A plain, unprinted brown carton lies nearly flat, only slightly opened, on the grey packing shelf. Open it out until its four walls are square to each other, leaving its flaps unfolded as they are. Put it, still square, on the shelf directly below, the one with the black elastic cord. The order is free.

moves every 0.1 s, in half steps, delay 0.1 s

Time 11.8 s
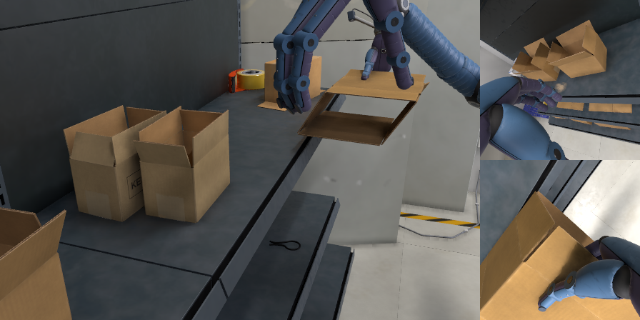C524 R586575541453538420519592533000t515527645i522541642m506543641r489544638e701599608 L528533360500600500592500540116t515527639i523389642m506389642r489389637e620567318

R563548488497498497500
R546570492499498496500
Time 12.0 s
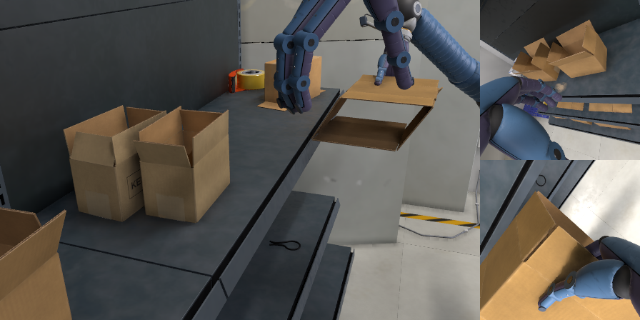C524 R595581539454537420520593532000t515527645i522541642m506543641r489544638e713605603 L528533360500600500592500540116t515527639i523389642m506389642r489389637e620567318

R530584492499500496500
R516594494499500496500
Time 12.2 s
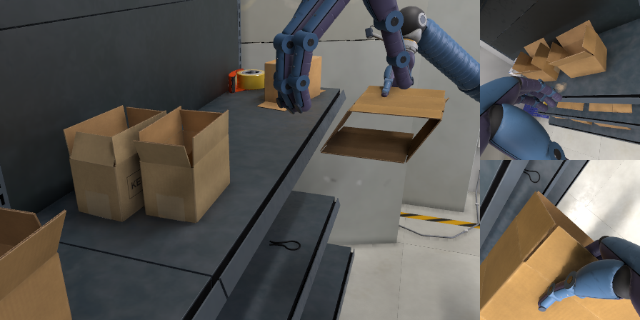C524 R598588539454538419521593532000t515527645i522541642m506543641r489544638e717607601 L528533360500600500592500540116t515527639i523389642m506389642r489389637e620567318

R508598494497502497500
R499600493497502497500
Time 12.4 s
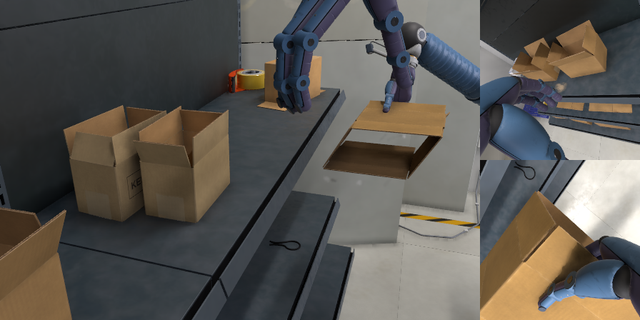C524 R599601538455537419522593530000t515527645i522541642m506543641r489544638e726612595 L528533360500600500592500540116t515527639i523389642m506389642r489389637e620567318

R495598491499504496500
R492598488499504496500e513544466
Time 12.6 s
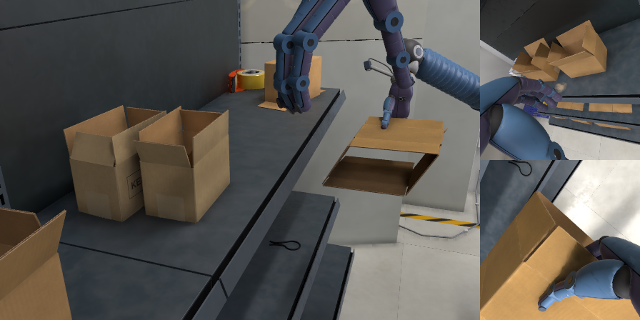C524 R598612537455537419524593529000t515527645i522541642m506543641r489544638e729615592 L528533360500600500592500540116t515527639i523389642m506389642r489389637e620567318

R490598485499506496500e509552461
R486596480500508497500e506542466
